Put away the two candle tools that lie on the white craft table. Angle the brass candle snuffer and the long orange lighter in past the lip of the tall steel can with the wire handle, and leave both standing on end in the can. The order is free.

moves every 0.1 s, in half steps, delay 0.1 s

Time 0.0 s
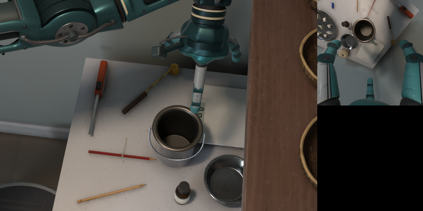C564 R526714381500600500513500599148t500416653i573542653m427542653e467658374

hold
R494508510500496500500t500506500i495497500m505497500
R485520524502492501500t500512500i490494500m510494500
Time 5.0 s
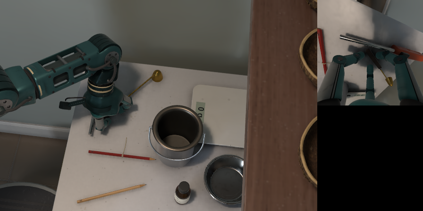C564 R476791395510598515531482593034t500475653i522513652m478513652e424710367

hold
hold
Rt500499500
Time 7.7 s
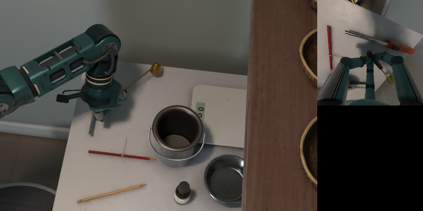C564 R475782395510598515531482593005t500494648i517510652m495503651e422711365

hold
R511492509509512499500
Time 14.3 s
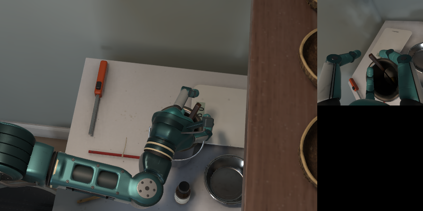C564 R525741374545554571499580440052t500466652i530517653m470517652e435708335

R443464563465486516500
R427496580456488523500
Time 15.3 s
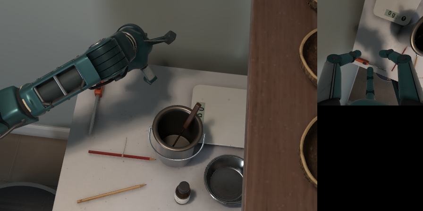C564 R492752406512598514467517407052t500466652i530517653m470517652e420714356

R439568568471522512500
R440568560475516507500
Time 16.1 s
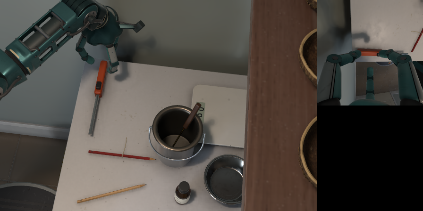C564 R472774424500599483449485415052t500466652i530517653m470517652e417711371

hold
hold
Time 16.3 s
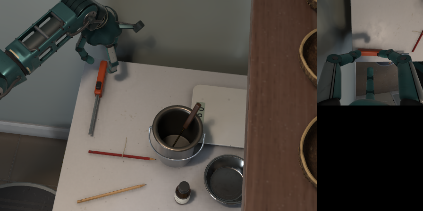C564 R472774424500598483449485415052t500466652i530517653m470517652e417711371

R498522499
R498546499
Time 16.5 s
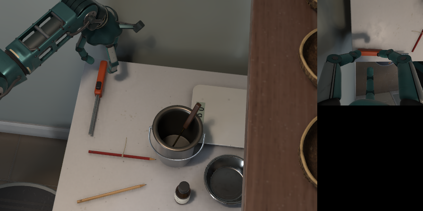C564 R472775424500599483449485415052t500466652i530517653m470517652e417711372

R498560499
R502558501
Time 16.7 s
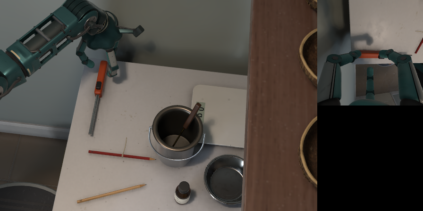C564 R471782424500598482449485415052t500466652i530517653m470517652e418711372

R502548501
R500536500
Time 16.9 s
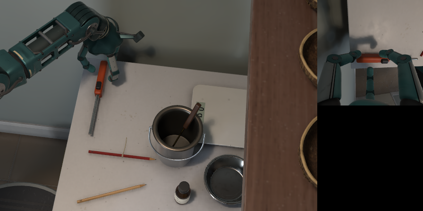C564 R472787424500598482449485415052t500466652i530517653m470517652e419710373

R498524499
R500516500
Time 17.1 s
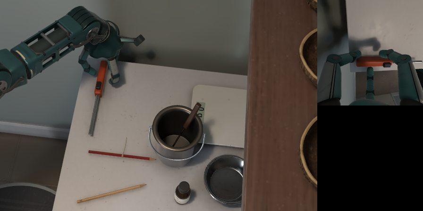C564 R471790424500598482449485415052t500466652i530517653m470517652e420709374

hold
hold
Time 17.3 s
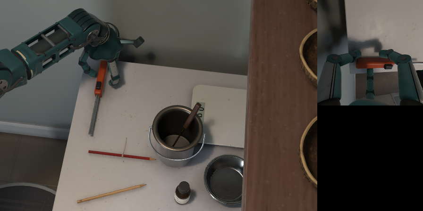C564 R472791424500598483449485415052t500466652i530517653m470517652e420709374

hold
R498500499
Rt500502500i497498500m502499500
R496502500t500505500i495497500m504498500
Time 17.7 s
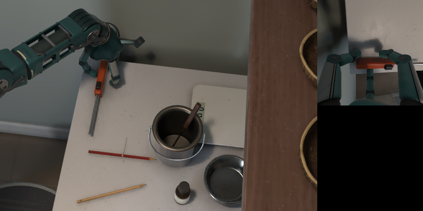C564 R472791424500599483449485415051t500466652i529517653m470517652e420709374

R495502502
Rt500505500i495497500m504498500
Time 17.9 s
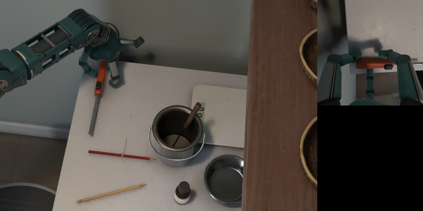C564 R471791424500599483449485415048t500468652i527516653m472516652e420709374

Rt500505500i495497500m504498500
Rt500505500i495497500m504498500
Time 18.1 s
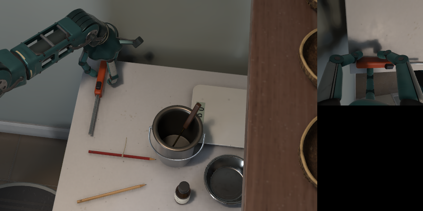C564 R471791425500599483449485415040t500472652i524514653m474515652e419709374

R500500500t500505500i495497500m504498500
Rt500505500i495497500m504498500
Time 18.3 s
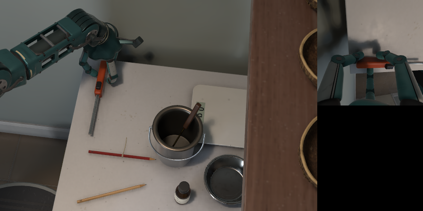C564 R471791425500599483449485415034t500475652i521512653m477513652e419709374

Rt500505500i495497500m504498500
Rt500505500i495497500m499500500
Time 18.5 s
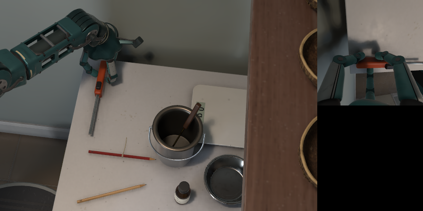C564 R471791425500599483449485415029t500477653i518511653m478513653e419709374

Rt500505500i495497500
Rt500505500i495497500
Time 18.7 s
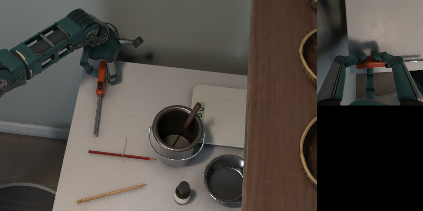C564 R471791425500599483449485415026t500480653i516509653m478513653e419709374

Rt500505500i495497500
Rt500505500i494497500
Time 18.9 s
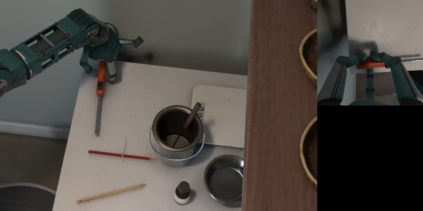C564 R471791425500599483449485415023t500483653i513508653m476514653e419709374

Rt500506500i499500499
Rt500506500
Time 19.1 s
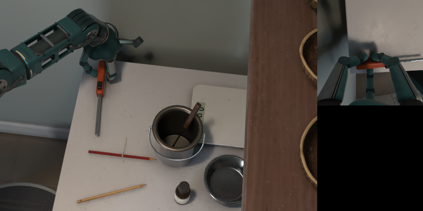C564 R471791425500599483449485415021t500485653i512507654m476514653e419709374

R500498500t500506500
R500490500t500507500
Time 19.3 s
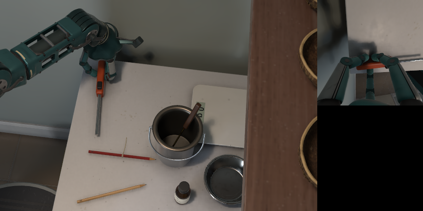C564 R471791425500599483449485415019t500489653i512507653m475514653e419709374

R498478499t500506497i495497498m506496498
R500466500t500514491i483490490m519489491
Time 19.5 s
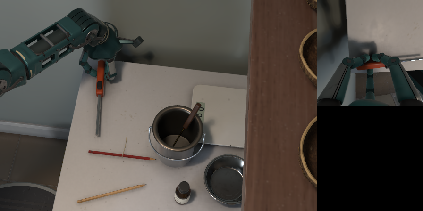C564 R471790425500598483449485415018t500491654i512507652m475515653e419710374

R500458500t500521484i473485480m530483482
R500458500t500523484i474485478m533481479
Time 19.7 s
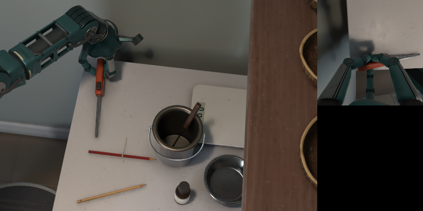C564 R471786425500599483449485415012t500493652i507504650m476514653e418711373

R500462500
R500478500i476486480
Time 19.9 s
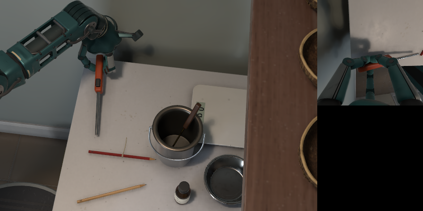C564 R471782425500599483449485415010t500494651i506503649m476514652e417711372

R500492500
hold
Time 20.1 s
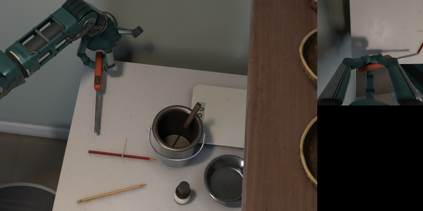C564 R471780425500599483449485415010t500494651i506503649m476514652e417711372

hold
R508478492503502499500
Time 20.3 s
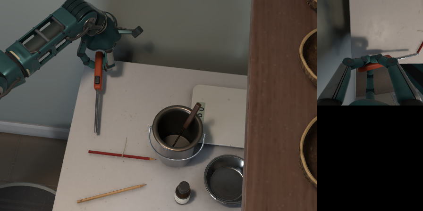C564 R471780425500599483449485415010t500494651i506503649m476514652e417711372

R518452484507504499500
R525428471513508499500
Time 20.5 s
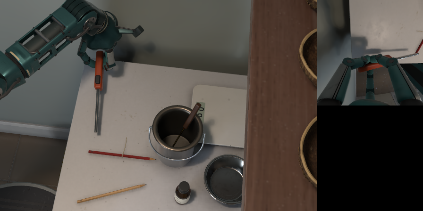C564 R472776423500599485448487416010t500494651i506503649m476514652e417712370

R529416462518508499500
R527408455521506496500
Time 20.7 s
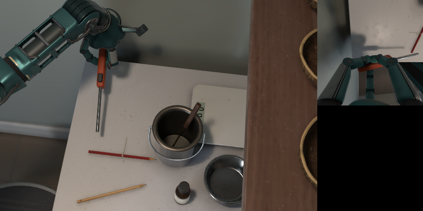C564 R475767420501600492445493417010t500494651i506503649m476514652e416713366

R525406452524504495500
R522406448527500492500
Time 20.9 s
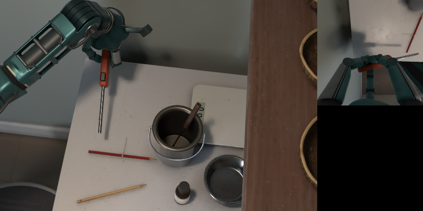C564 R478757415503600500444502417010t500494651i506503649m476514652e415715362

R520404448528498490500
R518404447530494486500
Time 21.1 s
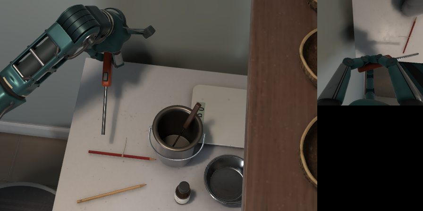C564 R480747410507599511445513418010t500494651i506503649m476514652e414716357

R517404449532492481500
R516404450534490475500
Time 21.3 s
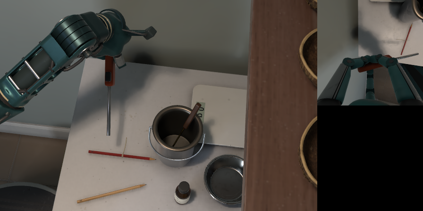C564 R482737405513597522448526418010t500494651i506503649m476514652e413717353

R519402454536488472500
R527404457539488469500
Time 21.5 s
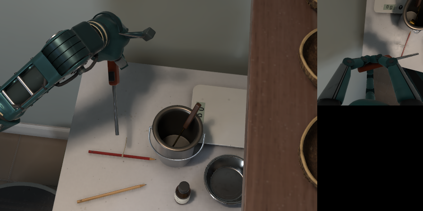C564 R484727400521591535455541421010t500494651i506503649m476514652e411718350

R535408458543490466500
R549420455546496467500
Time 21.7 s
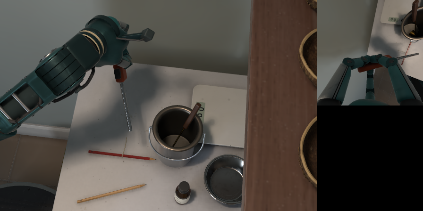C564 R488717397530582549464557426010t500494651i506503649m476514652e411718346

R562434450548500473500
R571462445544506482500
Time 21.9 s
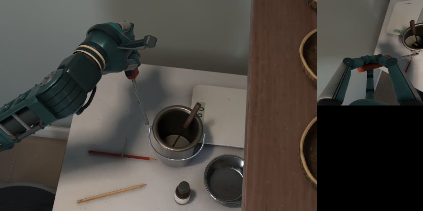C564 R494710392538569562471572437010t500494651i506503649m476514652e411718343

R571490443538508492500
R558516455528506501500
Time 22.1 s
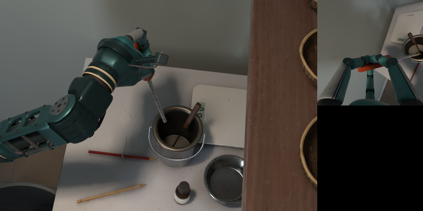C564 R499708388541560568472580446010t500494651i506503649m476514652e412718342

R539526469516504502500
R519520486507502503500
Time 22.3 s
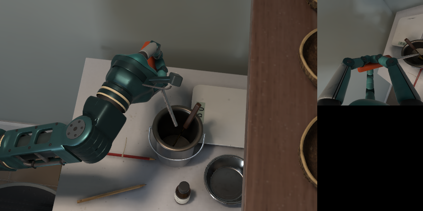C564 R506710383542554573471584455010t500494651i506503649m476514652e415717340

R504508495
hold
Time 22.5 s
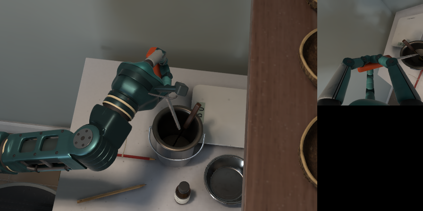C564 R507711382542553574470585456010t500494651i506503649m476514652e415717340

hold
R500516500505500504500
